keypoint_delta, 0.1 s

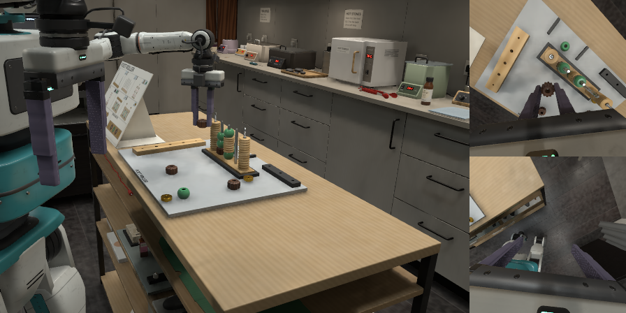R -231 219 607, 0 100 0, -18 0 -98, 128. L -95 347 1353, 0 100 -1, 97 0 -26, 34. Base. Camera 493, 1 32 95, 100 -3 0

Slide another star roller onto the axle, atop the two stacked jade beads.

R500500500 L537472513491500503511500498 B500500500
